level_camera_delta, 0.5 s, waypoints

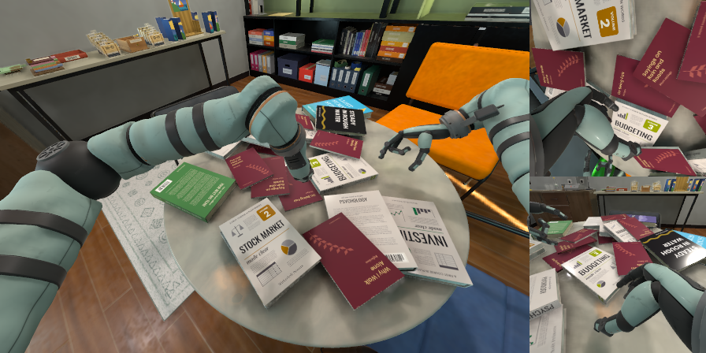R 314 335 355, -49 74 -47, -57 14 81, 41, tips 13 3 104, 13 76 105, 5 37 63. L 76 297 331, 40 51 76, -24 -74 63, 41, tips 13 -3 104, 13 -76 105, 5 -36 62. Base. Head 10 23. Camera 1146, -5 72 69, 100 7 0

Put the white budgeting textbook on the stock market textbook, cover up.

R500500500500500500499t500500500i500500500m500500500 L506517507485478497500t500500500i501499500m500500501 B500500500 E499500
